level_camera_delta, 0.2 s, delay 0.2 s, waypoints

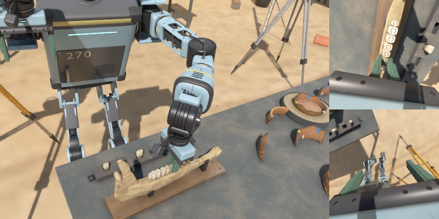R -341 409 709, 0 100 0, -93 0 -38, 110. L 98 667 554, 0 100 0, -51 0 86, 14. Camera 1571, 7 62 78, 99 -11 0

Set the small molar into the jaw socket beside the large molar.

R500500499500500500500 L500501500501500501516
